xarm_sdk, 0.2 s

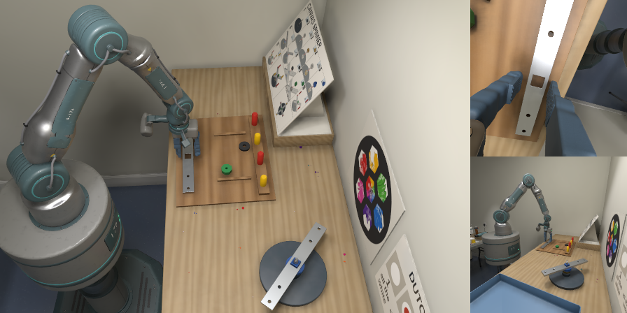R 364 268 41, -5 -1 -100, -100 -8 5, 47. Base. Camera 547 -657 1260, 0 60 -80, 100 0 0
arm.set_servo_cartesian([363.7, 268.2, 41.5, 177.0, -0.3, -85.5])
arm.set_gripper_position(439)
base.move(0.0, 0.0, 0.0)

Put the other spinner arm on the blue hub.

arm.set_servo_cartesian([364.5, 266.2, 41.2, 177.0, -0.3, -85.6])
